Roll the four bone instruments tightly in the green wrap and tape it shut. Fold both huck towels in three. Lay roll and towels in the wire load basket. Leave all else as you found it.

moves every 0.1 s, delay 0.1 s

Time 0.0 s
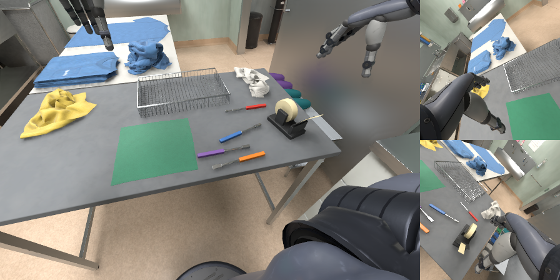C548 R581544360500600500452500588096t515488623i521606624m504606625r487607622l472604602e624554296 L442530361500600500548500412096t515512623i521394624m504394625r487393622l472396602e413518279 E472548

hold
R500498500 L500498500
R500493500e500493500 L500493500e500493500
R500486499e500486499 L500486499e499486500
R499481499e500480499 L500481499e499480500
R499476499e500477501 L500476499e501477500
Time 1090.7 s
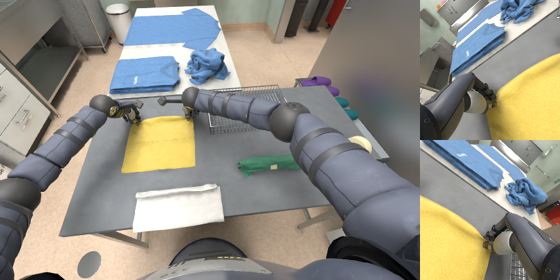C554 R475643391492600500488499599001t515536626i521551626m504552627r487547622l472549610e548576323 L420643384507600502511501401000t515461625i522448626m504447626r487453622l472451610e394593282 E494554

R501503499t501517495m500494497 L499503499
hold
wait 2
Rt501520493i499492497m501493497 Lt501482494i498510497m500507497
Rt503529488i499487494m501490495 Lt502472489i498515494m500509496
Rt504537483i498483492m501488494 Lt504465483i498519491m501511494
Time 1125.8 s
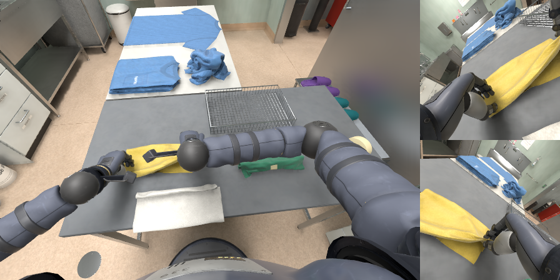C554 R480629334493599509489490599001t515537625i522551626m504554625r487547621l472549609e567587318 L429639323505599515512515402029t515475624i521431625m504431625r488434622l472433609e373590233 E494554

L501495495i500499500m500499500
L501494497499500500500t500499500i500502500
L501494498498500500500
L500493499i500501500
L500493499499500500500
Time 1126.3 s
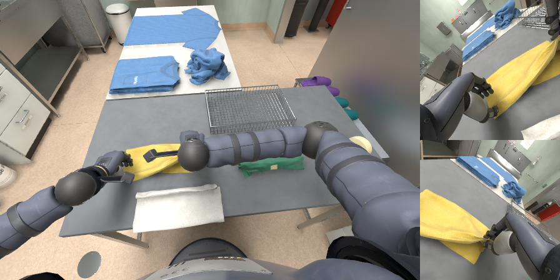C554 R480629334492599509489490599001t515537625i522551626m504554625r487547621l472549609e567587317 L429636321505599513512513402031t515476624i521431625m504430625r488431622l472429610e372588233 E494554

L500493499
L500494499499500500500
L500495500
L500496500499500500500
hold
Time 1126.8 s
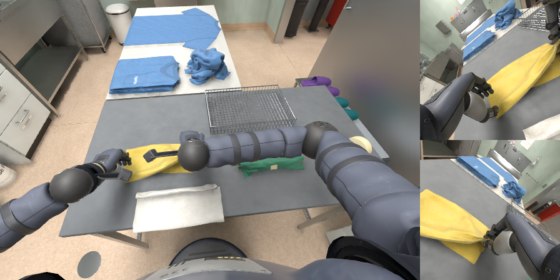C554 R480629334492599509489490599001t515537625i522551626m504554625r487547621l472549609e567587318 L429633321505599512512511401031t515476624i521431625m504430625r488430622l472429610e371587234 E494554

hold
hold
L502502498499500499500t500499500r500504500l500504500
L504504497498499498500t501492499i500504500m500502500
L504505496497497499500t500497500i500502500m500503500l500503499
L504506495497496500500t500493499i500503500m500502500
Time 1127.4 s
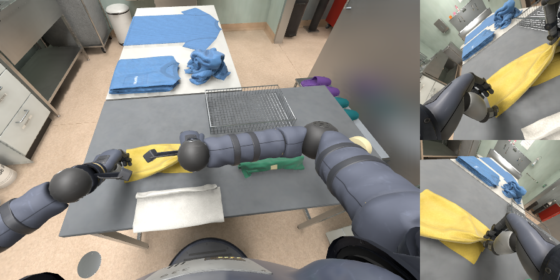C554 R480629334492599509489490599001t515537625i522551626m504554625r487547621l472549609e568587318 L430634320506599510513509401025t516472624i521433625m504431625r488434622l472432610e372588234 E494554

L504506494497496499500t501484496i500509498m500505499e503505502
L504506494497497499500t500498500i500501500m500501500
L503507495498497500500t501492498i500505499m500503499
L502509497498498500500t499510502i500496501m500500501
L501511498498499500500t499508502
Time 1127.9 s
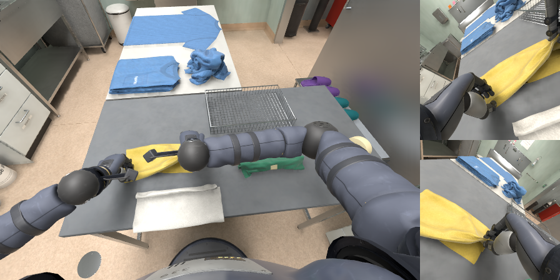C554 R480629334492599509489490599001t515537625i522551626m504554625r487547621l472549609e568587318 L432637317507600506519504402013t516464623i521437625m504435625r488434622l472432609e374591235 E494554

L501511499498500500500
L500509500498500500500
L500506500
L500503500
hold
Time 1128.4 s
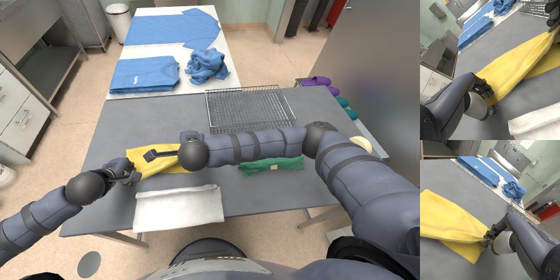C554 R480629334492599509489490599001t515537625i522551626m504554625r487547621l472549609e568587317 L432642316507600502520501402022t515472624i521435625m504435625r488434622l472432609e375593235 E494554

hold
L500500500
L500501500
hold
L500501500
L500501500
hold
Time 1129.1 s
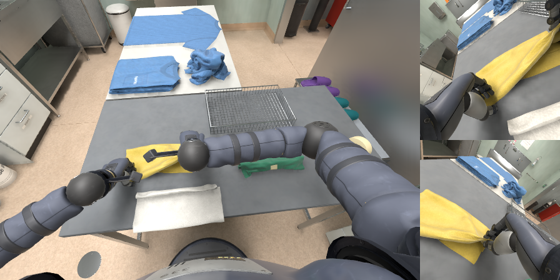C554 R480629334492599509489490599001t515537625i522551626m504554625r487547621l472549609e567587318 L432643317507600502520501402022t515472624i521435625m504435625r488434622l472432609e375593234 E494554

L500501500
hold
hold
Lm500499500
L500501500
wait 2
Lt500495500i500503501m500503501r500505500l500504500
Lt500494500i500504500m500504500
Li500505500m500504500r500506500l500504500
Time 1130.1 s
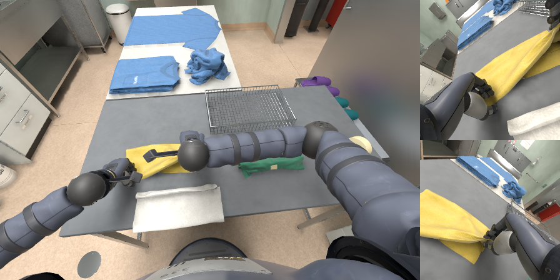C554 R480629334492599509489490599001t515537625i522551626m504554625r487547621l472549609e567587318 L432643317506600503520501402016t515469625i521437626m504437625r488438622l472435609e375593234 E494554

Lt500495500i500506500m500505500r500506500l500504500
Lt500495500i500505500m500504500r500506500l500504500
Lt500495500i500506500m500504501r500506500l500504500
Lt500495500i500506500m500504501r500506500l500504500
Lt500495500i500506500m500504501r500506500l500504500
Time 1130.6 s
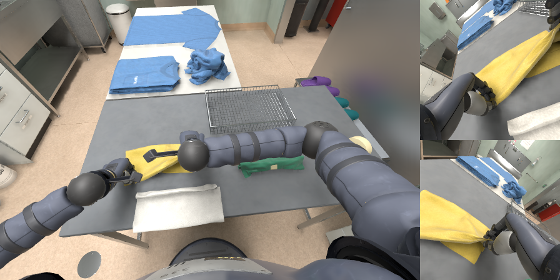C554 R480629334492599509489490599001t515537625i522551626m504554625r487547621l472549609e567587318 L432643317507600503520501402002t515462625i521445626m504444625r488447622l472441609e375593234 E494554

Lt500495500i500507499m500505500r500506499l500504500
L500502499t500494500i500507499m500505500l501504500
Lt500494499m500505500l501504500
Lm500505500l500504500
Lt501493497m500500499l500505500
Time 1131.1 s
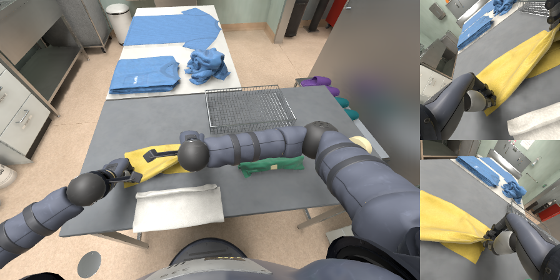C554 R480629334492599509489490599001t515537625i522551626m504554625r487547621l472549609e567587318 L432643317506600503520501402000t514458625i521449626m504451625r488452621l473447609e375593234 E494554

Lt502489496i499507498m500500499
Lt501487496i499508498m500500499
Lt501488496
L500502500
hold
hold
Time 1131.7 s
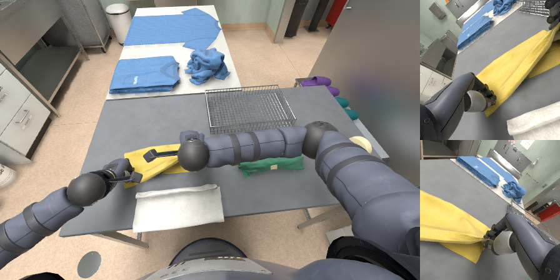C554 R480629334492599509489490599001t515537625i522551626m504554625r487547621l472549609e567587318 L432643317507600503520501402000t513454624i520449626m504451624r488453621l472451609e375593234 E494554

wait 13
Lt503481492i498512495m500503498
Lt504472486i498517492m501506497
Lt505469484i498519491m501507496
Lm501507497
Li499520491
hold
hold
hold
L499497501500499500500
L499492502501499500500
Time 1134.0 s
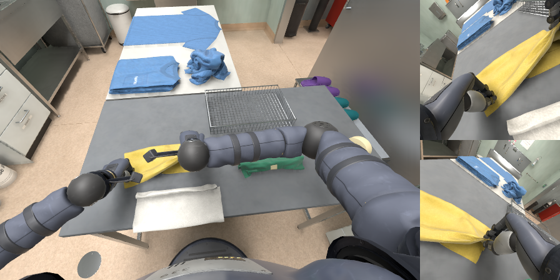C554 R480629334492599509489490599001t515537625i522551626m504554625r487547621l472549609e567587318 L432643317506600502520501402000t514453623i522450626m504450625r488453621l472451609e375593234 E494554

L498487505503501500500
L498483508503502500500
L498482510503502500500
L497483511502503501500
L497484511502503501500
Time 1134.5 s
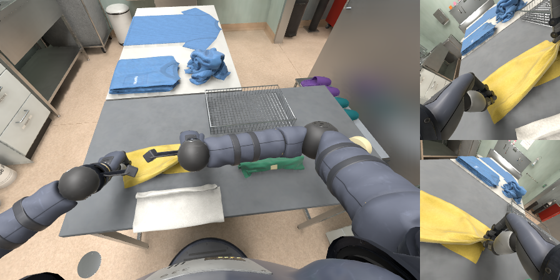C554 R480629334492599509489490599001t515537625i522551626m504554625r487547621l472549609e567587318 L431635321506600507517506402000t514453623i522450626m504450625r488453621l472451609e374591237 E494554

L497483511503503500500t501502500i499501499m500499500r500497500l500496500
L497484510502503500500
L497486509502502500500t501496498i499504499m500501500
L498490507502502500500t501491496i499506498m500502499
L499493505t501497499i500503499m500501500
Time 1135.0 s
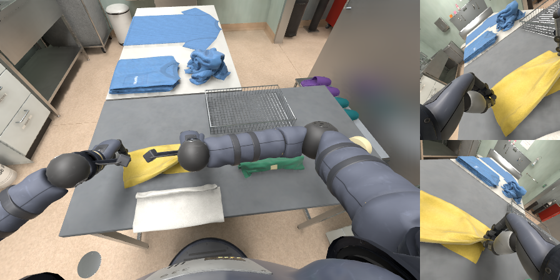C554 R480629334492599509489490599001t515537625i522551626m504554625r487547621l472549609e567587318 L429627326506599511512510401000t514456624i522448626m504450625r488450621l472447609e372588239 E494554

L499496502t500498499
hold
Li499502499
L501500500
Li500502499r500499500
L502502497500499500500t500503500i500498501m499495501r499495501l499496501
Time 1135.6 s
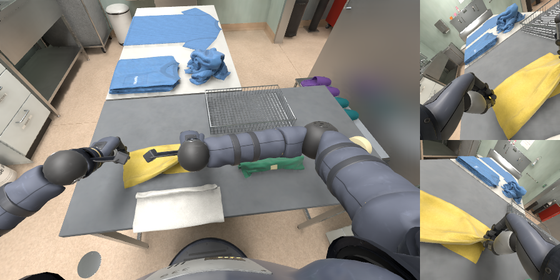C554 R480629334492599509489490599001t515537625i522551626m504554625r487547621l472549609e567587318 L429626327506599511512510401000t514456624i522448626m504450625r488450621l472447609e372587240 E494554

L503504493500497501500t500512501i501488502m499488501r500492500l499489501
L504507490499495500500t500519500i501486500m500484500r500483501l500486500
L505510488499494500500t500516500i499485500r500487500
L505512487499494500500i499491499m500492500r500490500l501492500
L505512487498493500500i499496499m500496500
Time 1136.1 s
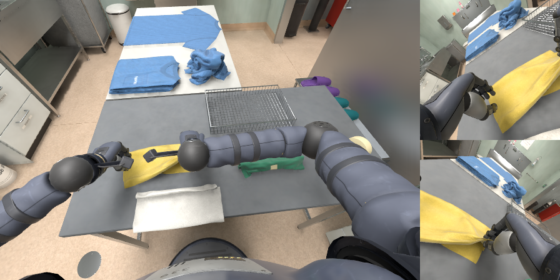C554 R480629334492599509489490599001t515537625i522551626m504554625r487547621l472549609e567587318 L431629322505599510519509402025t514474624i522433627m504434625r487433622l472433609e374592237 E494554

L504512488498493500500l500497500
L504512488498493499500t501500501i499501500
L504512489498494499500i499501500
L504513490498495500500
L503515493499497500500
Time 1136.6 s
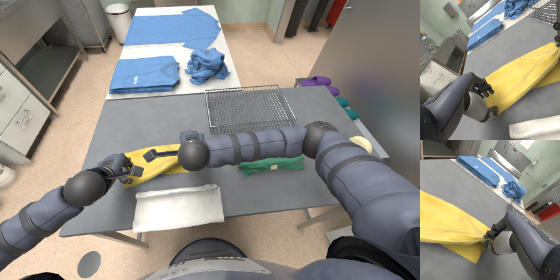C554 R480629334492599509489490599001t515537625i522551626m504554625r487547621l472549609e567587318 L433636316505600507531505405029t515475625i521432626m504431625r488431622l472429609e378597235 E494554

L501515496e502502497
L500512499499500500500
L499509500
hold
hold
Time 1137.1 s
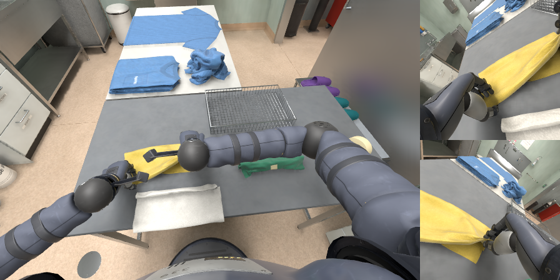C554 R480629334492599509489490599001t515537625i522551626m504554625r487547621l472549609e568587317 L433643314505600506533504406028t515475625i521432626m504431625r488431622l472429609e379598233 E494554

hold
hold
L501501500
L501502500500499500500
L500503500
L500504500
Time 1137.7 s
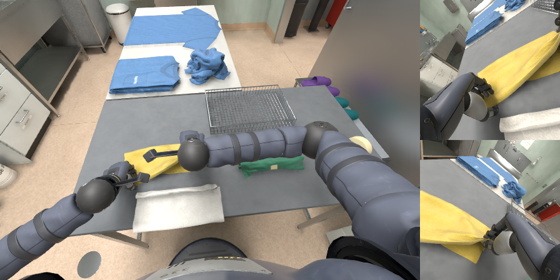C554 R480629334492599509489490599001t515537625i522551626m504554625r487547621l472549609e567587318 L434643314505600506534504406028t515475625i521432626m504432625r488431622l472429609e379599233 E494554

L500504499
L500504499i500499500
hold
Lm501500501
L500503500
hold
L500503500499500499500
hold
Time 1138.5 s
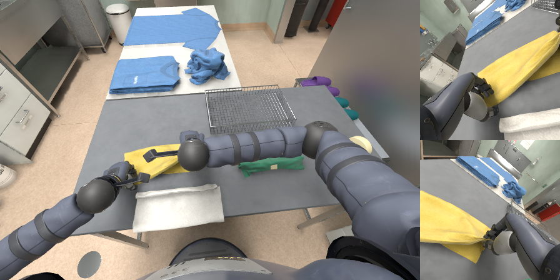C554 R480629334492599509489490599001t515537625i522551626m504554625r487547621l472549609e567587318 L434643315505600506534504406028t515475625i521432625m505432625r488431622l472429609e379599233 E494554

hold
hold
L500503499500500500500m499499501
L500504499500500501500
L500504499501501501500i501499500
L500503499
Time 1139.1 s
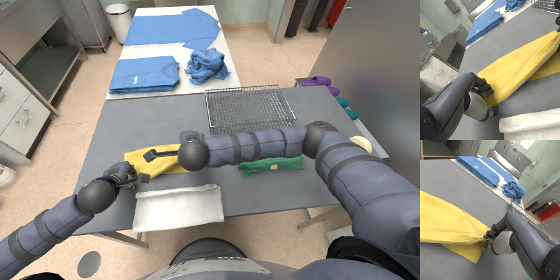C554 R480629334492599509489490599001t515537625i522551626m504554625r487547621l472549609e567587318 L434643315504600508533506406028t515475625i521432625m504432625r488431622l472429609e379599233 E494554

L500503499501500500500m500498501
Li499500500
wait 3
Lt500501500
hold
hold
Lt500495500i500505500m500505500r500505500l500505500
hold
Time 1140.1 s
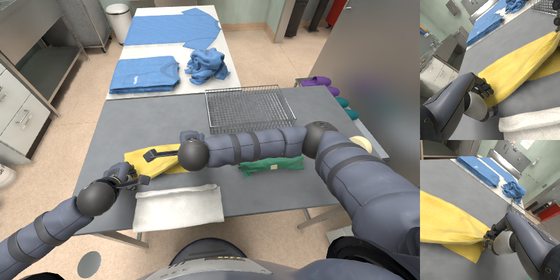C554 R480629334492599509489490599001t515537625i522551626m504554625r487547621l472549609e567587318 L434643314504600509533507406028t515474624i521431625m504432626r488431622l472429609e379599232 E494554

Li500505500m500506500r500505500l500505500
Lt500495500i500506500m500505500r500505500l500506500
L499502500m500505500r500505500
Lt500495500i500506500m500505500r500505500l501506500
Lt500495500i500506500m500505500r500505500l501506500
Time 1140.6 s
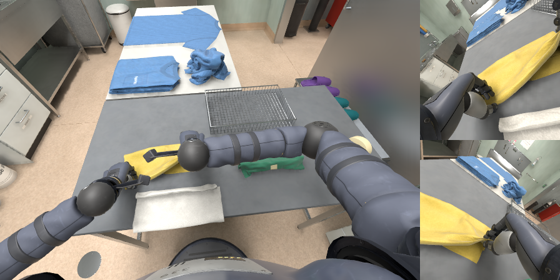C554 R480629334492599509489490599001t515537625i522551626m504554625r487547621l472549609e567587318 L434643314504600509533507406014t515468625i521440626m504440625r488440622l472438609e379599232 E494554

L500503499t500494499i500506499m500505500r500505500l500506500
Lt500494499i500507499m500505500r500505500l500505500
L500503499499500500500t500494500i500506500m500504501r500505500l500506500
Lm500504500r500505500l500506500
Lt499495500i500506499m500504500r500506500
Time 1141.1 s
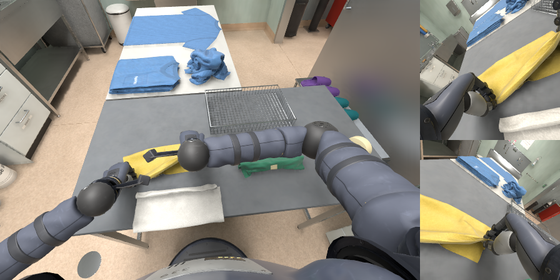C554 R480629334492599509489490599001t515537625i522551626m504554625r487547621l472549609e567587318 L434643315504600509533507406000t516462625i521448626m504447625r487447622l472447610e379599232 E494554

Lt499493499m500499500r500505500
Lt500492499m500499500
hold
L500503500t500494498m500501500
Lt501490496i500505498m500503499
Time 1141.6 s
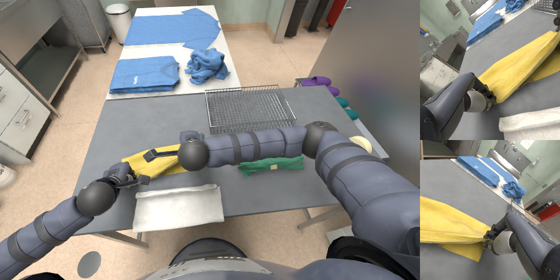C554 R480629334492599509489490599001t515537625i522551626m504554625r487547621l472549609e567587318 L434643314504600509533507406000t515459626i521450625m504447625r487452622l472451609e379599233 E494554

Lt501488495i499507497m500504499
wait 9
L499504500
hold
hold
L500503499
hold
hold
hold
hold
L499504500
hold
hold
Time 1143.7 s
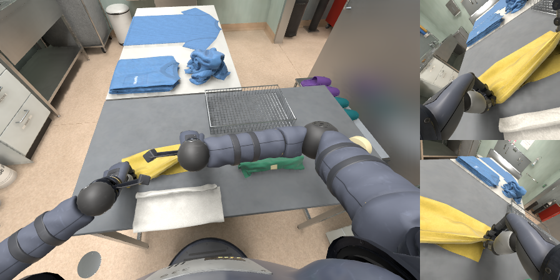C554 R480629334492599509489490599001t515537625i522551626m504554625r487547621l472549609e567587318 L434643315504600509533507406000t515458625i521450625m504448625r487453622l472451609e379599233 E494554

Lt502486495i499508497m501503499
Lt503476490i499513495m501506498
Lt504469484i498517492m501508496
Lt504469484i498518492
hold
hold
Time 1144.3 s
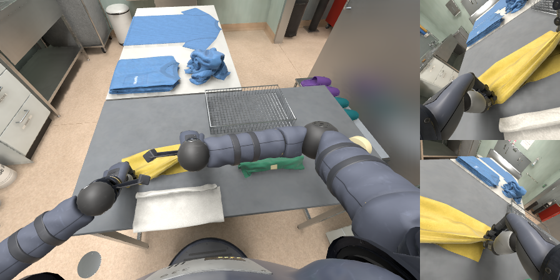C554 R480629334492599509489490599001t515537625i522551626m504554625r487547621l472549609e567587318 L434643315504600509533507406000t514454623i522451625m504448625r488453622l472451609e379599233 E494554

hold
L500499500
L499494501
L498489504501502500500
R500499500 L497485507501504500500
L496483509501505501500
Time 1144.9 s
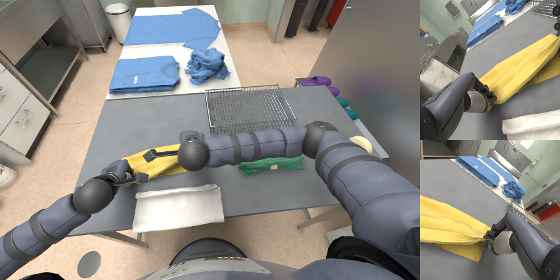C554 R480629334492599509489490599001t515537625i522551626m504554625r487547621l472549609e567587318 L433639316505600509531507405000t513454623i522451625m504448625r487453622l472451609e378597234 E494554

L496483510501506501500
L497485511501507500500
L496485511501507500500t506476487
L496486510501506500500m501508496
L497487509501505500500t504489496i498506497m500504498r500496500l500497500
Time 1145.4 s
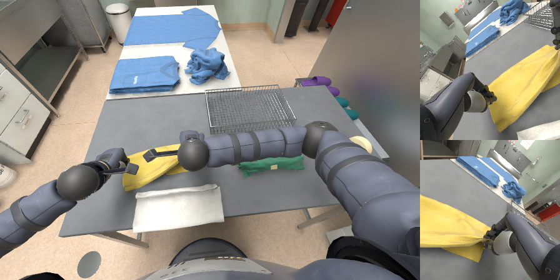C554 R480629334492599509489490599001t515537625i522551626m504554625r487547621l472549609e567587318 L431631322505599510519509402000t513450622i522453625m504448625r487453622l472451609e374591237 E494554

L498490507501504500500
L498493505501503500500t504490496i498506497
Lt505487494i499509496m501506498
L500499500t503494497i500505498m501503499
Lt502502500i501501500m500501500
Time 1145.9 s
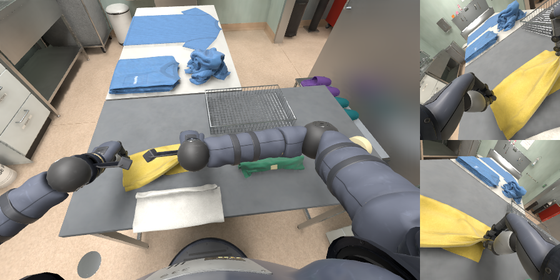C554 R480629334492599509489490599001t515537625i522551626m504554625r487547621l472549609e567587318 L430627324505599511515510402000t512450622i522451625m503448626r487449622l472448609e372588238 E494554

Lt501505500i500499500
L500500500t501503500m499500500
Lt501502500i501500500
R500498500 L500500499t501504500i502498501m500498500r500498500l500498500
R500494499501500500500 L501499497501499500500t501512502i501491502m499492501r500492500l498492501
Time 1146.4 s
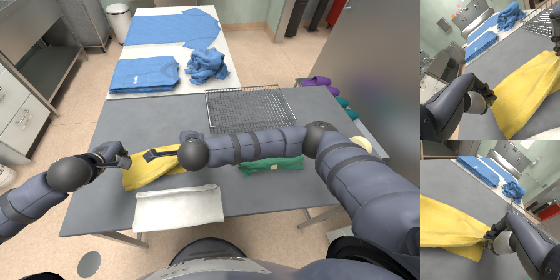C554 R480628334492599509489490599001t515537625i522551626m504554625r487547621l472549609e567587318 L430627324505599511515510402000t513453621i523450625m502447625r487449622l472447609e372588238 E494554

R499491499 L503500494503498500500t500521502i501483502m500485501r500488500l500486500
R498491499500500501500 L504503492504497500500t500521501i500482501m500484500r500484500l501485500
R498491498 L504504490504497500500t501514501i500487500m501489500l501489499
R498490498500500501500 L503505490503497500500i498494499l501493499
R498490499 L504505490503497500500t501501501m501499500
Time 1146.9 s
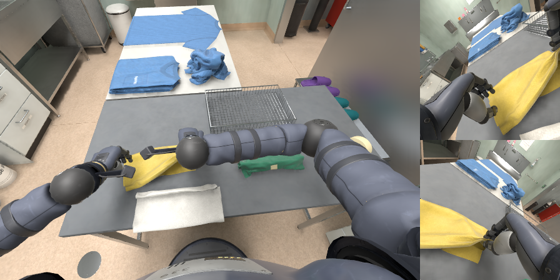C554 R479623334491599510489489599001t515537625i522551626m504554625r487547621l472549609e566585318 L432629320505598517520516403032t514477624i523430627m503430626r487431622l472430609e373590234 E494554

R498491499 L504505491504497500500
R498491498500500501500 L504505491504497500500i499500499
R498490498 L504504490504497500500t501499500i499501499m501501499e503503492
R499491499500500501500 L504504491503497500500
R499492500e499494503 L503504492503497500500
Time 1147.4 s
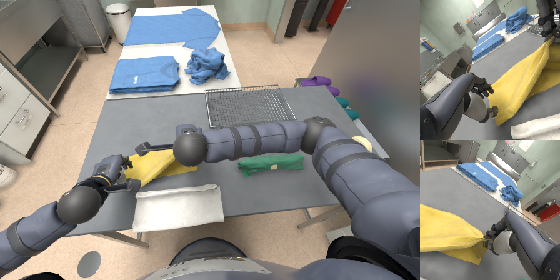C554 R478618333489599510489489599001t515537625i522551626m504554625r487547621l472549609e565584319 L434631315503597524525523406030t514476624i521431625m504431625r487431622l473428609e375592229 E494554

R499493500 L503503493503498500500
R499495499 L502503495502498500500
R499497499 L502502497501499500500
hold
hold
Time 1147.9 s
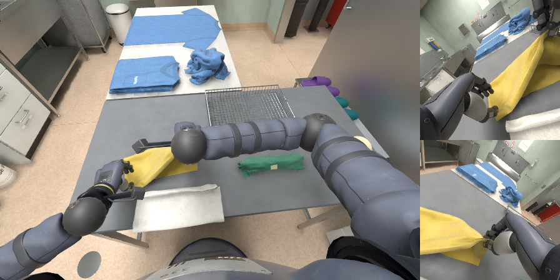C554 R478616333489599510489489599001t515537625i522551626m504554625r487547621l472549609e565583320 L435632313503596528528526407030t515476624i521431625m504431625r487431622l473428609e376594226 E494554

hold
hold
hold
L502500500502500500500t500505500i500495500m500495500r500495500l500495500
L505500500503500501500t500511500i500489500m500489500r500489500l500492500
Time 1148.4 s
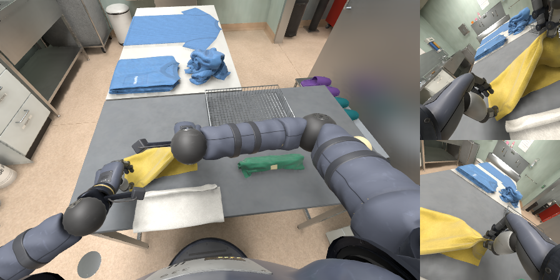C554 R478616333489599510489489599001t515537625i522551626m504554625r487547621l472549609e565583320 L435632313503596529527527408032t515477624i521430625m504430625r487430622l473427609e376594226 E494554

L509500500505500502500
L511500501506501502500l500495500
L511501501506501502500l500496500
L511500502507501502500
L511500502507501501500
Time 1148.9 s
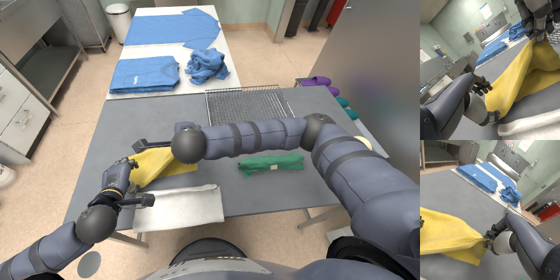C554 R478616333489599510489489599001t515537625i522551626m504554625r487547621l472549609e564583320 L440632314500592539525538411052t515487624i521420625m504420625r487420622l472418609e382601224 E494554

L512501501506501501500
L512501501506500502500
L512500502507500502500
L511500502507501502500
L511501501506501502500
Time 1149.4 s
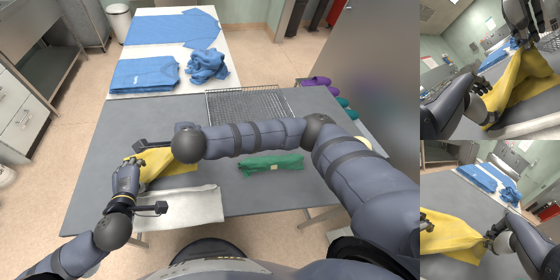C554 R478616333489599510489489599001t515537625i522551626m504554625r487547621l472549609e564583320 L446632315497587550523549416052t515487624i521420625m504420625r487420622l472417609e388607221 E494554

L511502502506501501500
L512503503506501501500
L512507505e510509503
L511511507
L507510510
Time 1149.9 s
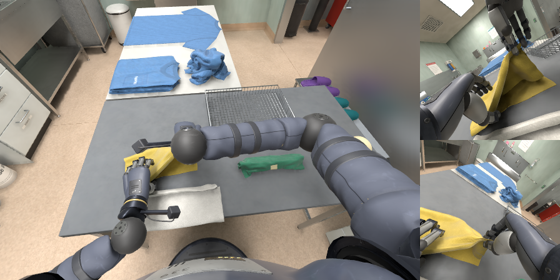C554 R478616333489599510489489599001t515537625i522551626m504554625r487547621l472549609e564583320 L453635318496583556521556420052t515487624i521420625m504420625r487420622l472417609e394612222 E494554

L504507513
L500504515
L498501515
L497500512
L498500508
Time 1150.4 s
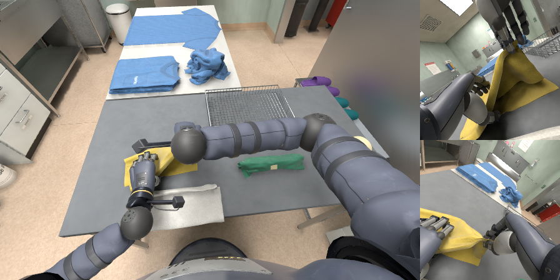C554 R478616333489599510489489599001t515537625i522551626m504554625r487547621l472549609e564583320 L453637325496583556521555419052t515487624i521420625m504420625r487420622l472417609e397615226 E494554

L499500504
hold
hold
L498499501501500500500
L495499503
L492499503
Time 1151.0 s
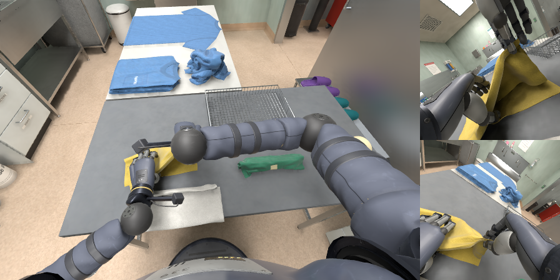C554 R478616333489599510489489599001t515537625i522551626m504554625r487547621l472549609e564583320 L452637327496582557521556420052t515487624i521420625m504420625r487420622l472417609e396614227 E494554

L490498502
L489498500
L489498499e489491499
L489499498e489491499
L489499498e490491498
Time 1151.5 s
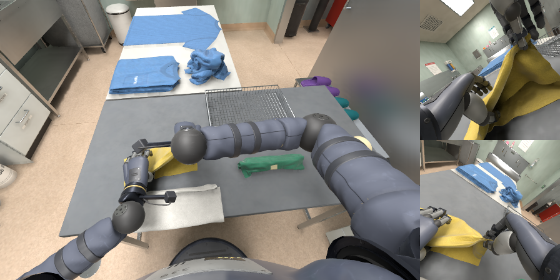C554 R478616333489599510489489599001t515537625i522551626m504554625r487547621l472549609e565583320 L446636327496582557521556420052t515487624i521420625m504420625r487420622l472417609e391610227 E494554

L489498498
L489497497
L489498497
L489498496
L490498496
